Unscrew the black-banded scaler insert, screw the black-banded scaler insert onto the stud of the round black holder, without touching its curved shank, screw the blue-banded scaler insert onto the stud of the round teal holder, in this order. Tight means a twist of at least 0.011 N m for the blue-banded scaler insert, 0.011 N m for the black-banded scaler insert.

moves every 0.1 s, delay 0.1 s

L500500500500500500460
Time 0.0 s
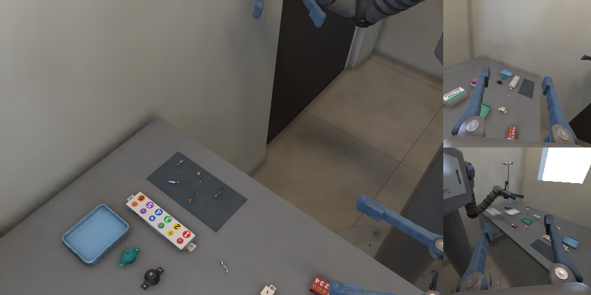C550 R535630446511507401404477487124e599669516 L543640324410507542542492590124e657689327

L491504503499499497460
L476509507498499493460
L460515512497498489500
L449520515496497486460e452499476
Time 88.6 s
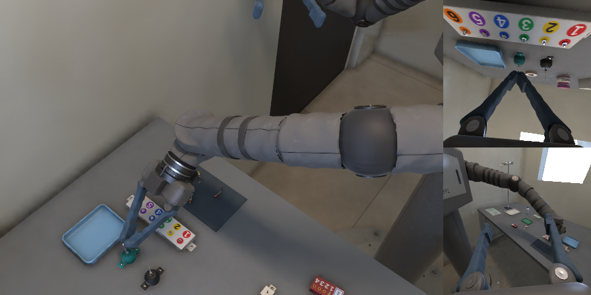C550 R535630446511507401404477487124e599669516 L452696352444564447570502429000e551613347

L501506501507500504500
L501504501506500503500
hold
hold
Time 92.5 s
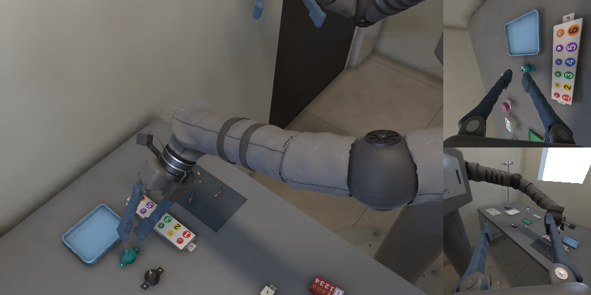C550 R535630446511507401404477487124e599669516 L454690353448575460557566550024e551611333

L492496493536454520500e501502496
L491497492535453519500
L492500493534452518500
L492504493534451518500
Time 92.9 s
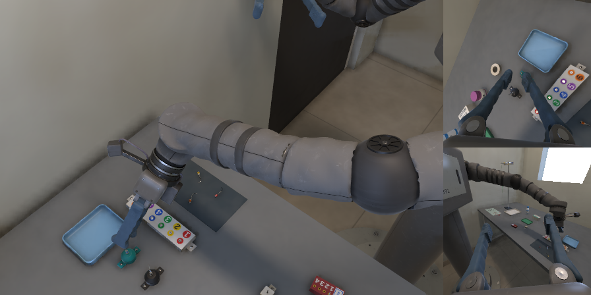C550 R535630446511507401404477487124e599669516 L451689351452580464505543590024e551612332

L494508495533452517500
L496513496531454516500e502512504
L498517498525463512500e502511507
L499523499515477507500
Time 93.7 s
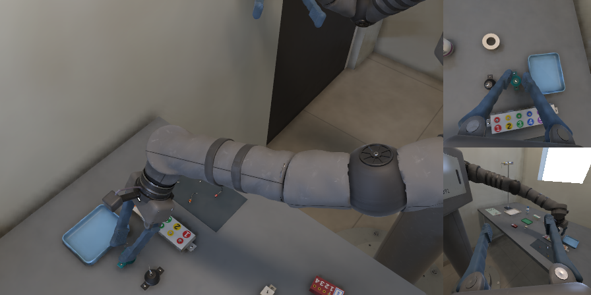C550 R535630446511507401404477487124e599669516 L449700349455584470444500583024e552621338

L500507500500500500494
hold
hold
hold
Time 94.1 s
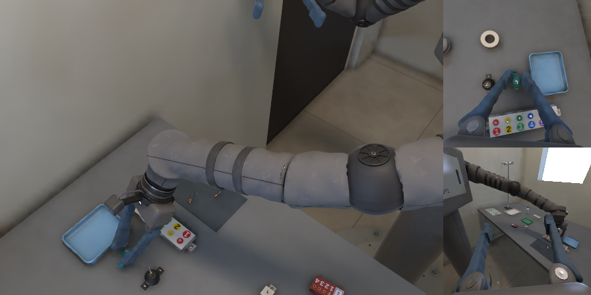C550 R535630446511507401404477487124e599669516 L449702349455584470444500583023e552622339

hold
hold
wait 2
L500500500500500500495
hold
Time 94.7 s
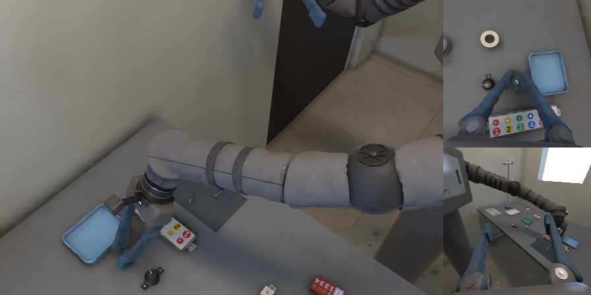C550 R535630446511507401404477487124e599669516 L449702349455584470444500583013e552622339

hold
hold
L500501500500500500487
hold
hold
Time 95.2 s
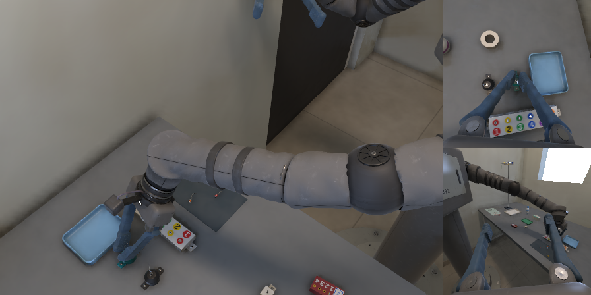C550 R535630446511507401404477487124e599669516 L449702349455584470444500583003e552622339

hold
L500501500500501500500
L500501500500504500500
L500501500500508500500
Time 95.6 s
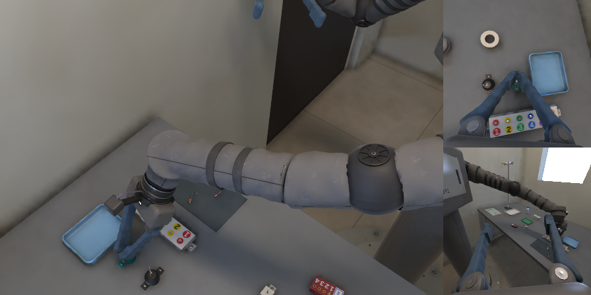C550 R535630446511507401404477487124e599669516 L449702349455584470444500583003e552622338

L500501501500513500500
L500501501500516500500
L499501501500518500500
L499501501500520500500
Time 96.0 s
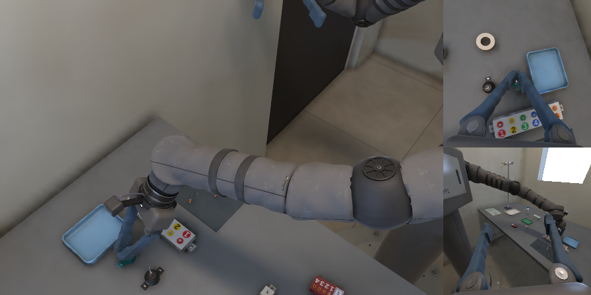C550 R535630446511507401404477487124e599669516 L449702349450584478459500591003e553622329

L500501502500521500500
L500501502500521500500
L500501502500522500500
L500501502500522500500
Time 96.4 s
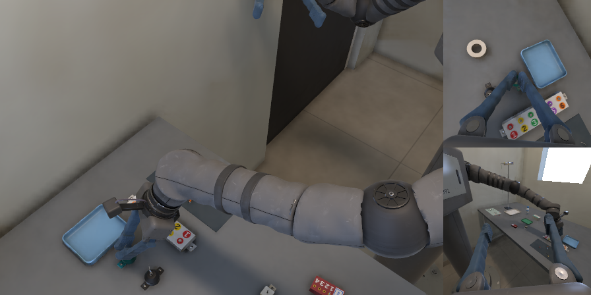C550 R535630446511507401404477487124e599669516 L449702350446584491482500598003e555622320

L500501502499522500500
L500501502499522500500
L500501502499522500500
L500501502500522500500
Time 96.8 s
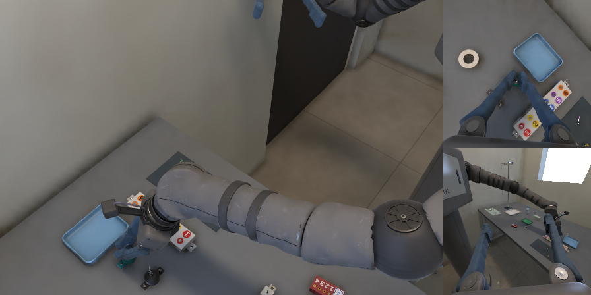C550 R535630446511507401404477487124e599669516 L449702351446584502504500600003e557623314

L500501502500522500500
L500501502500522500500
L501501502500522500500
L501501502500521501500
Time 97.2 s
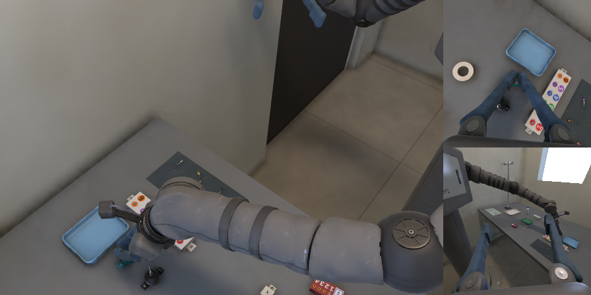C550 R535630446511507401404477487124e599669516 L449702351449584518533499595003e558624312

L501501502499521501500
L501501502499520500500
L501501502499519500500
L501501501500517500500
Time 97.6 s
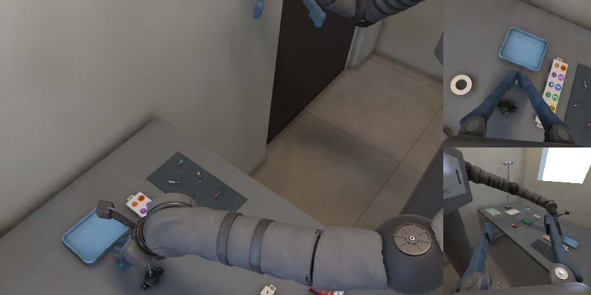C550 R535630446511507401404477487124e599669516 L449702352453584528551500586003e558626314

L501501501500513500500
L501500500500509500500
hold
L500499500
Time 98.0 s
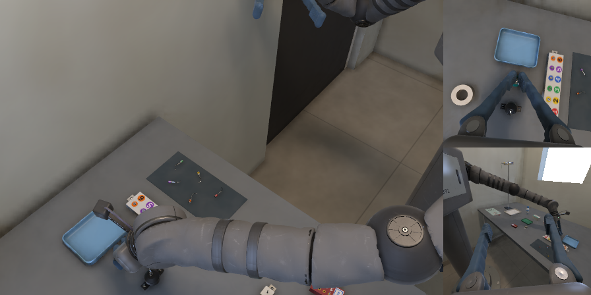C550 R535630446511507401404477487124e599669516 L449702352458584535563500577003e557626317

hold
hold
hold
L500499500500500500530
hold
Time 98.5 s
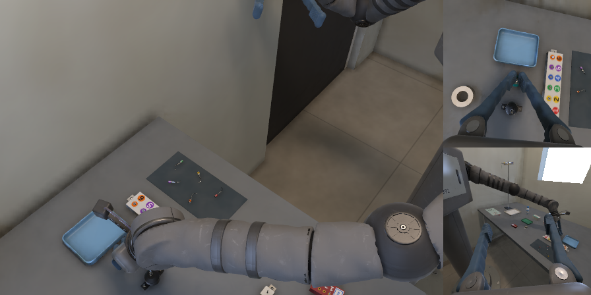C550 R535630446511507401404477487124e599669516 L449702352458584535564500577003e557626317

hold
hold
hold
hold
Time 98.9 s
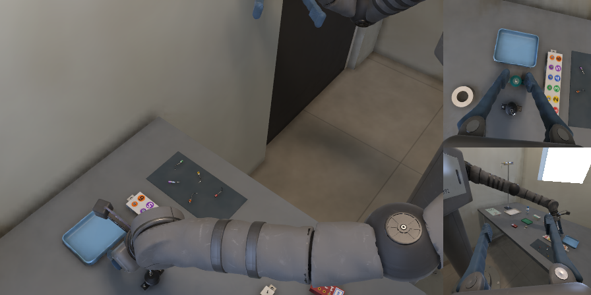C550 R535630446511507401404477487124e599669516 L449702352458584535564500577036e557626317

L500498500495501502500
L501495500488503505500
L502493501481506508500
L502492501478507509500
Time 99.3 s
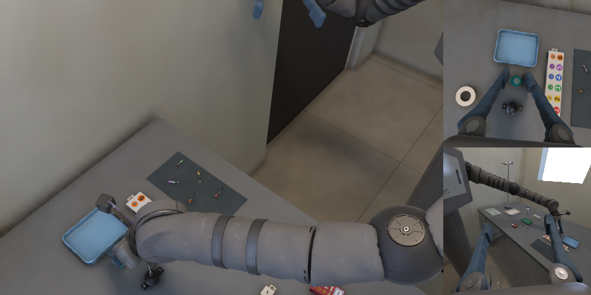C550 R535630446511507401404477487124e599669516 L450700352455585527566511574036e557624314

L502494501476508509500
L501494500476507509500
L500495500475507509500
L499495500475507508500
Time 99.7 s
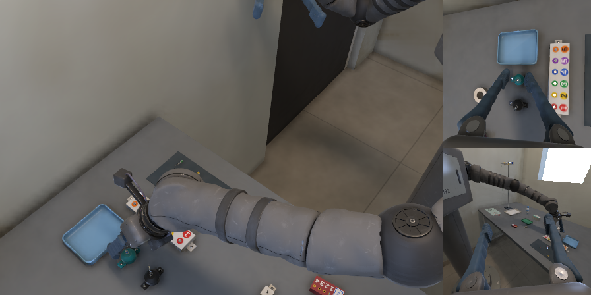C550 R535630446511507401404477487124e599669516 L450698352448585508569537562036e556618313

L498496500475507507500
L497496499474507506500
L497499499474507506500
L496499499474506506500
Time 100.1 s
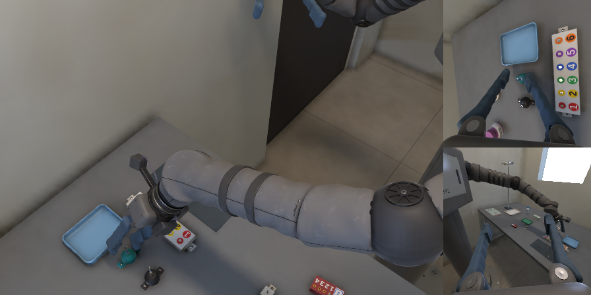C550 R535630446511507401404477487124e599669516 L449697352440579486570560539036e553613319

L496501499478505504500
hold
L498499500493501501500
hold
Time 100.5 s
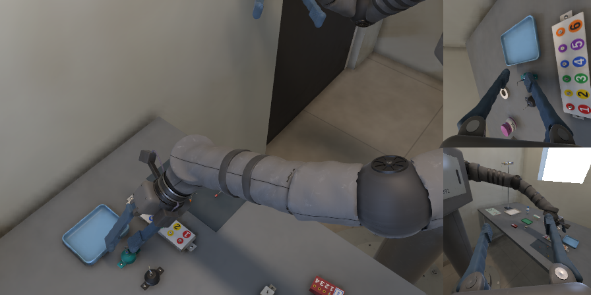C550 R535630446511507401404477487124e599669516 L448698352438575477569567527036e552613325

hold
hold
L499500498
L498500497
L499501494
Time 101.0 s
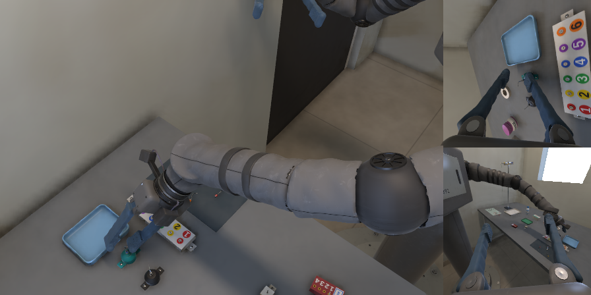C550 R535630446511507401404477487124e599669516 L448697351438574476569567527036e552613326

L501501491
L503500488
L504500487
L504500490
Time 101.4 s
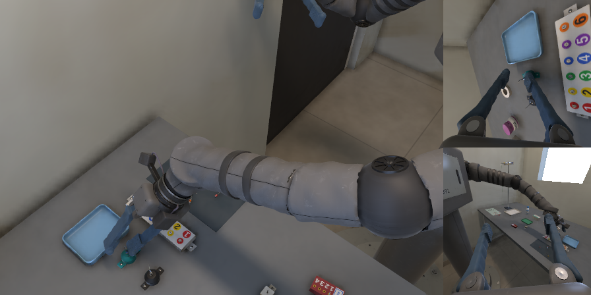C550 R535630446511507401404477487124e599669516 L449697349438574476569567527036e552612323

L504501495
L502501502
L500501509
L497500512
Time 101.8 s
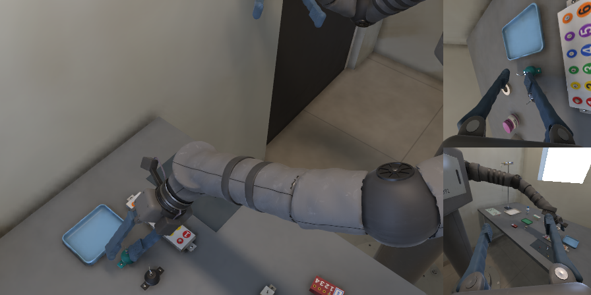C550 R535630446511507401404477487124e599669516 L450698348438574476569567527036e552612322

L495500513
L494500508
L495500503
L498500496
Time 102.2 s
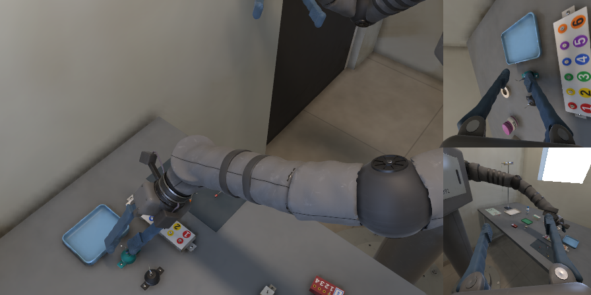C550 R535630446511507401404477487124e599669516 L448698351438574476569567527036e552613326

L502500492
L503500488
L504500487
L504500490
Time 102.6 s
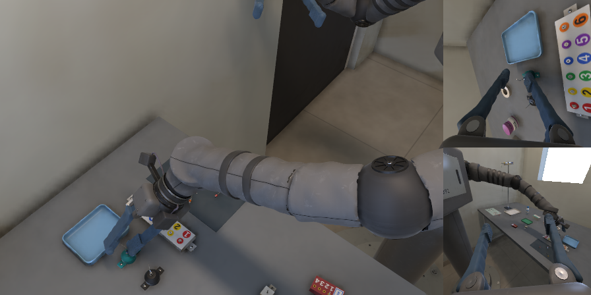C550 R535630446511507401404477487124e599669516 L449698349438574476569567527036e552612323

L504500495
L502500502
L499500509
L497501513
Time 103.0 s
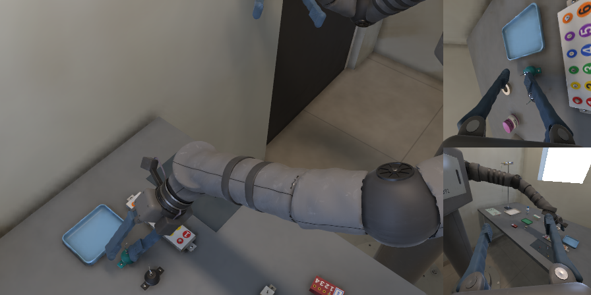C550 R535630446511507401404477487124e599669516 L450697348438574476569567527036e552612322

L495501513
L495500508
L495500503
L498500496
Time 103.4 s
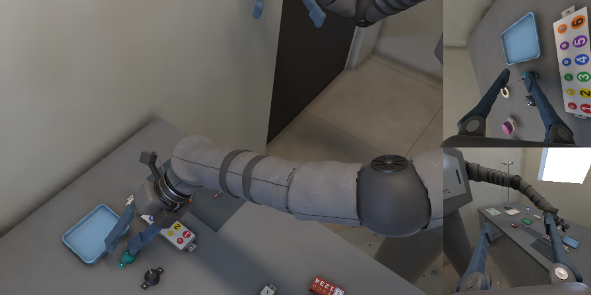C550 R535630446511507401404477487124e599669516 L448698351438574476569567527036e552613326

L501500492
L503500487
L504500486
L504500490
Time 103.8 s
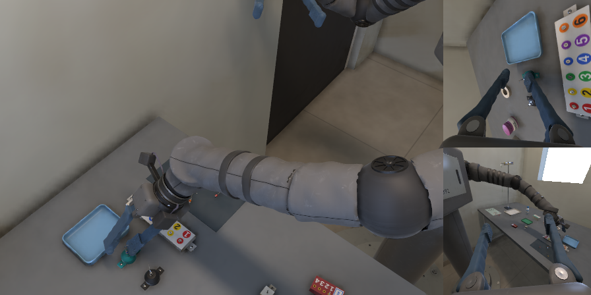C550 R535630446511507401404477487124e599669516 L449698349438574476569567527036e552612323

L504500495
L502500502
L500500509
L497500512
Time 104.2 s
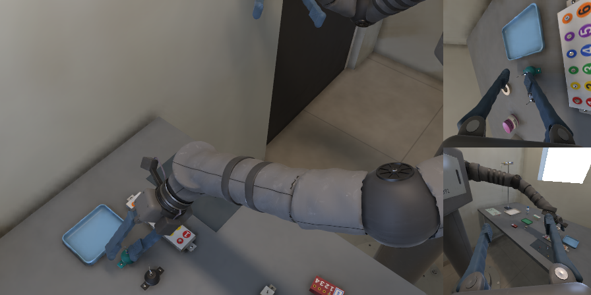C550 R535630446511507401404477487124e599669516 L449697348438574476569567527036e552612322

L495501513
L494501508
L495500503
L498499496
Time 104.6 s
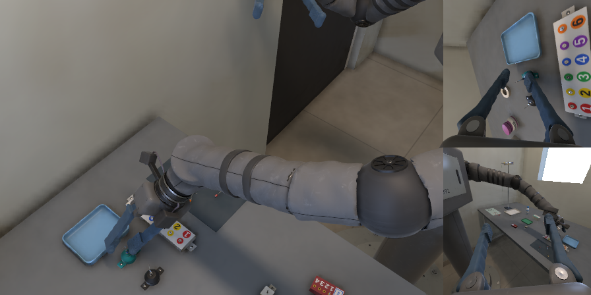C550 R535630446511507401404477487124e599669516 L448698351438574476569567527036e552613326

L502500491
L503500488
L504500487
L504500490
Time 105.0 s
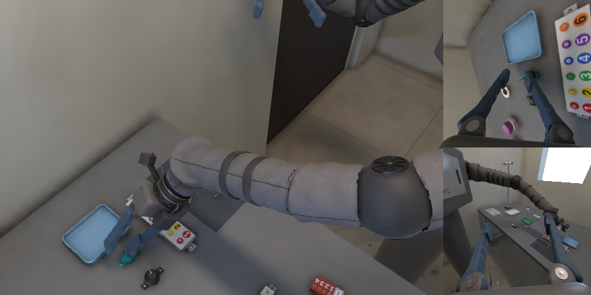C550 R535630446511507401404477487124e599669516 L449698349438574476569567527036e552612323

L504500495
L502500502
L499500509
L497501513
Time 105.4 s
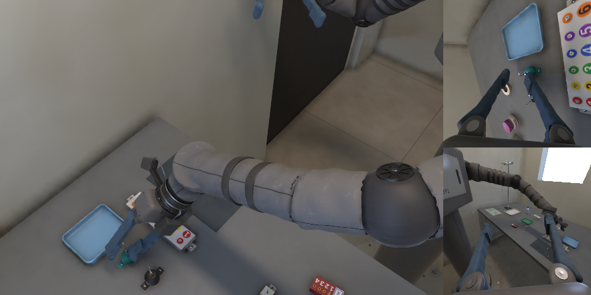C550 R535630446511507401404477487124e599669516 L450698348438574476569567527036e552612322

L495501513
L495500508
L495500503
L498500496
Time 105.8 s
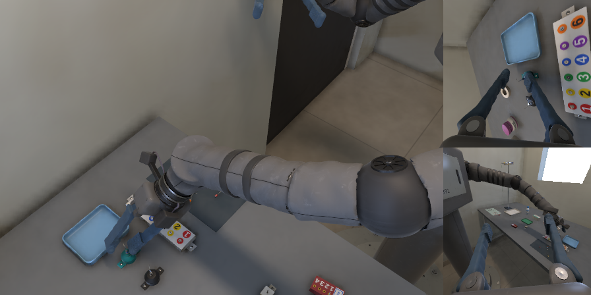C550 R535630446511507401404477487124e599669516 L448698351438574476569567527036e552613326

L502500492
L503500488
L504500487
L503500490
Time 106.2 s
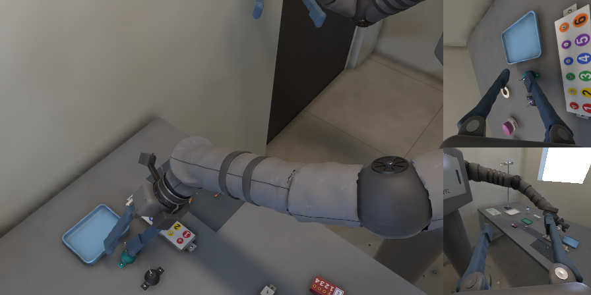C550 R535630446511507401404477487124e599669516 L449698349438574476569567527036e552613323

hold
hold
hold
L501500499
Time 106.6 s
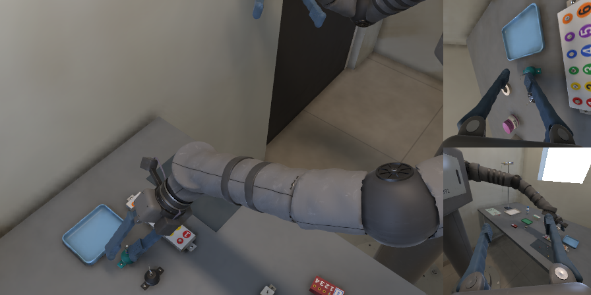C550 R535630446511507401404477487124e599669516 L449698347438574476569567527036e552612322

L502500501
L501500505
L499500510
L497500513
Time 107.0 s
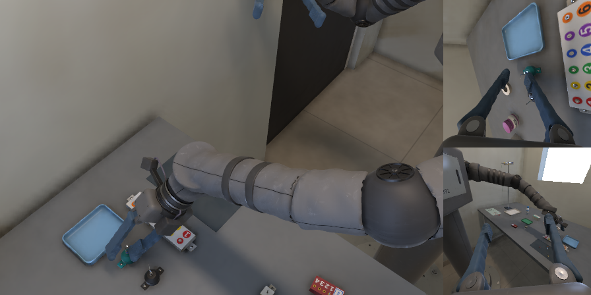C550 R535630446511507401404477487124e599669516 L450698348438574476569567527036e552612322

L495501513
L495500508
L495500503
L498500496
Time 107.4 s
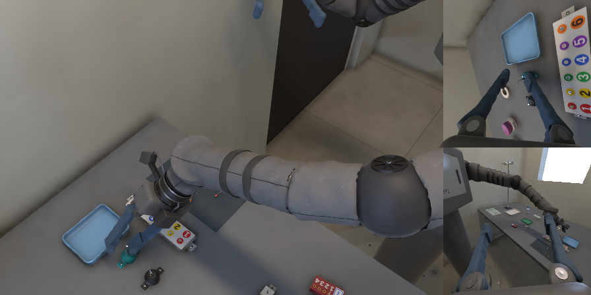C550 R535630446511507401404477487124e599669516 L448698351438574476569567527036e552613326

L501500491
L503500488
L504500487
L504500490
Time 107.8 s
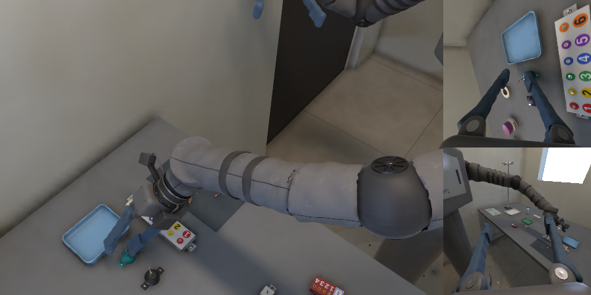C550 R535630446511507401404477487124e599669516 L449698349438574476569567527036e552613323

L504500495
L502500502
L500500509
L497500513
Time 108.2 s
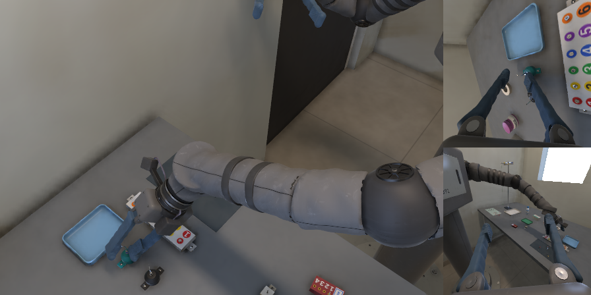C550 R535630446511507401404477487124e599669516 L450698348438574476569567527036e552612322

L495500513
L494500508
L495500503
L498500496
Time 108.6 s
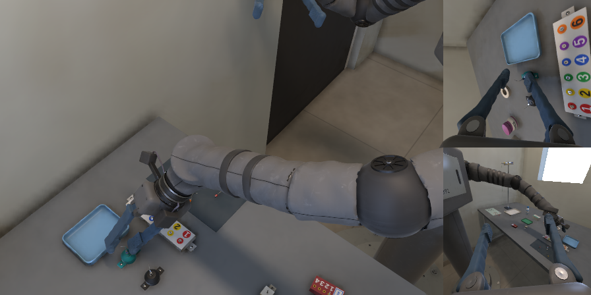C550 R535630446511507401404477487124e599669516 L448698351438574476569567527036e552613326

L502500492
L504500487
L504500487
L504500491
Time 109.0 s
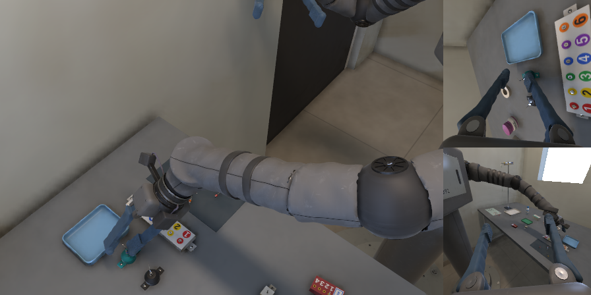C550 R535630446511507401404477487124e599669516 L449698349438574476569567527036e552613323

L504500496
L502500503
L499500509
L497500512
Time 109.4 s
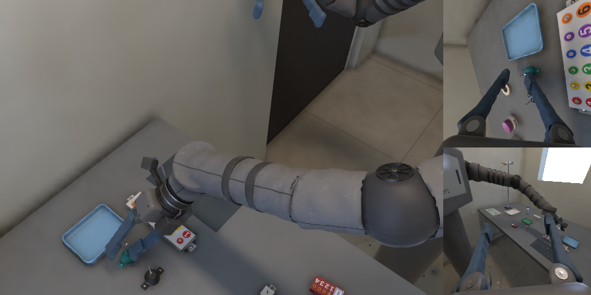C550 R535630446511507401404477487124e599669516 L450698348438574476569567527036e552612322

L495501513
L495500508
L495500503
L498500496
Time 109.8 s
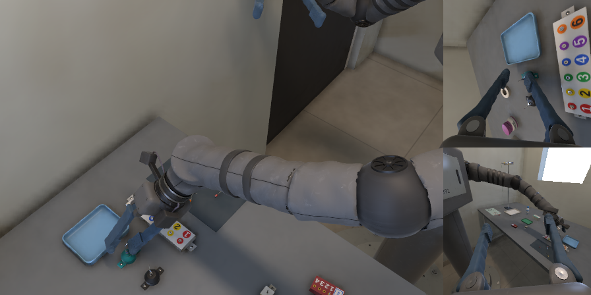C550 R535630446511507401404477487124e599669516 L448698351438574476569567527036e552613326

L501500491
L503500488
L504500487
L504500490
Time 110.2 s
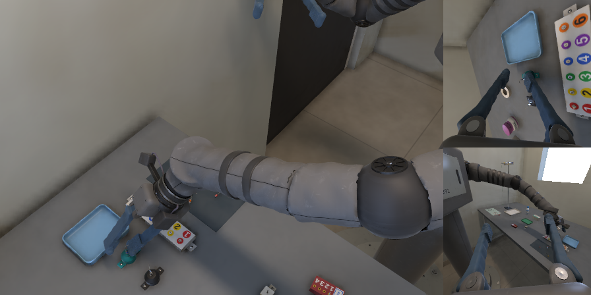C550 R535630446511507401404477487124e599669516 L449698349438574476569567527036e552613323

L504500495
L502500502
L500500509
L497500513
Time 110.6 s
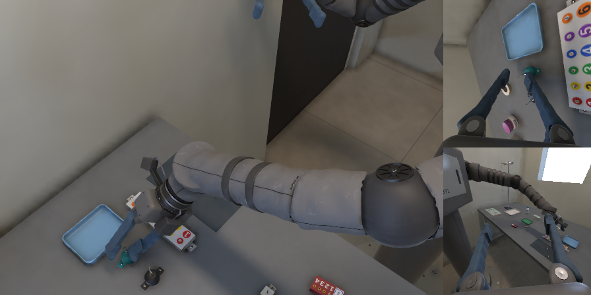C550 R535630446511507401404477487124e599669516 L450698348438574476569567527036e552612322

L495501513
L494500508
L495500503
L498500497
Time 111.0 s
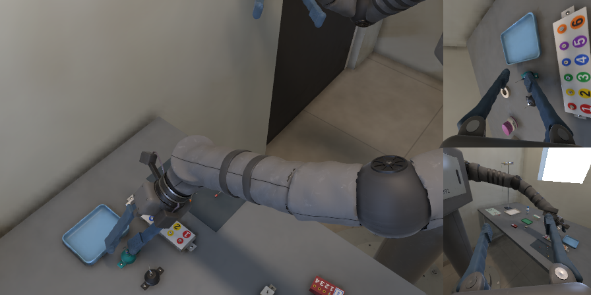C550 R535630446511507401404477487124e599669516 L448698351438574476569567527036e552613326

L502500492
L504500487
L504500487
L504500491
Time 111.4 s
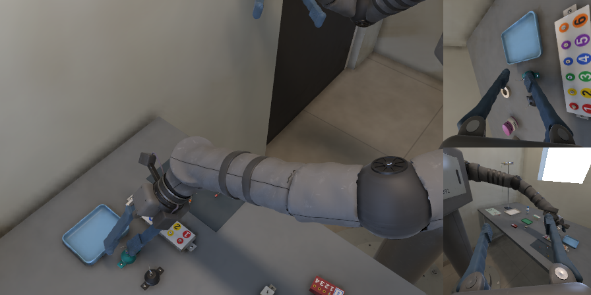C550 R535630446511507401404477487124e599669516 L449698349438574476569567527036e552613323

L503500496
L502500503
L500500509
L497500512
